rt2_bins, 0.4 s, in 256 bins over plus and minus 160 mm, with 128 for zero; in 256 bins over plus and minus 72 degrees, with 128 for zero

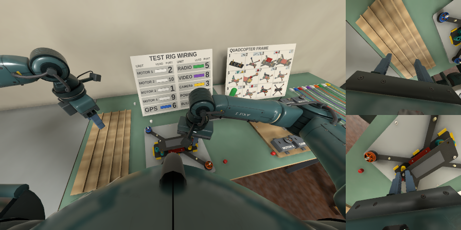R 336 -73 67, 0 0 -100, 23 97 0, 12. L 377 286 149, 1 0 -100, -58 -81 -1, 62. Base. Head 0 48. Camera 108 0 479, 67 0 -74, 0 -100 0

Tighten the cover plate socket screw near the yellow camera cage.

0 128 128 128 128 128 218 227 128 128 128 128 128 128 112 128 128 128 128 128
